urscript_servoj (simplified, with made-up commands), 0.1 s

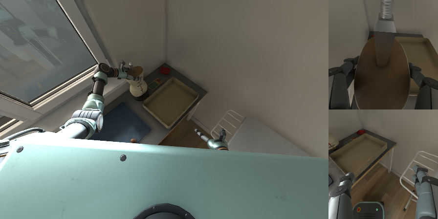R joints -58 6 137 0 -28 95, 302 -241 273, 77 3 -63, 3 -100 -1, 126, tips 0 -75 146, 12 74 147, -12 74 147. L joints 30 17 59 57 -61 30, 693 273 272, 56 -50 -66, -65 -76 2, 98, tips 0 60 146, 12 -54 147, -12 -55 147. Torso joints 916. Base. Head 4 64. Camera 114 5 897, 44 3 -90, 7 -100 0
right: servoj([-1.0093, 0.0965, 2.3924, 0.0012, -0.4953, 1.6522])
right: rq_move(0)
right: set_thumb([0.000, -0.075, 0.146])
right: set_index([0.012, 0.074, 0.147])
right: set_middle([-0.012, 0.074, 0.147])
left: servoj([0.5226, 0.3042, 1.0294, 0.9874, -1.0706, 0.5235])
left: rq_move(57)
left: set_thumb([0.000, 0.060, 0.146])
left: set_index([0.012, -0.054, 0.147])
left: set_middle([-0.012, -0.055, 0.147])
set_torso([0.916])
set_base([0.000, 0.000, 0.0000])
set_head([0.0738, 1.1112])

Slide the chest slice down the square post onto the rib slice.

right: servoj([-1.0067, 0.0957, 2.3921, 0.0022, -0.4982, 1.6506])
left: servoj([0.5263, 0.3038, 1.0188, 0.9866, -1.0693, 0.5200])
left: rq_move(87)
left: set_thumb([0.000, 0.027, 0.144])
left: set_index([0.012, -0.028, 0.146])
left: set_middle([-0.012, -0.030, 0.146])
set_base([0.000, 0.000, -0.0002])
